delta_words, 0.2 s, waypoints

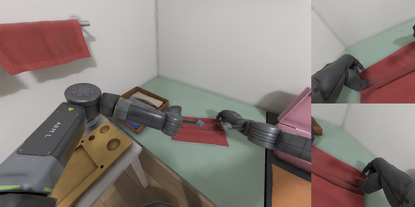R 323 461 353, -10 94 34, 14 -32 94, 13, tips 15 27 124, 15 67 125, 7 44 74, -10 40 66, -21 39 59. L 112 461 388, 18 94 28, -14 31 -94, 15, tips 15 -25 124, 15 -67 126, 6 -43 74, -10 -41 66, -21 -39 60. Base. Head 12 32. Camera 1263, -2 66 75, 100 4 0

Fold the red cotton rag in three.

R right 3 down 4 away 16 tipnear 6 tipleft 1 open 2t500497500i499501500m500500500l501500500 L right 2 down 3 away 14 tipnear 5 open 1t500501501i500500500m501499499r500500500l500500500 B500500500 E499499
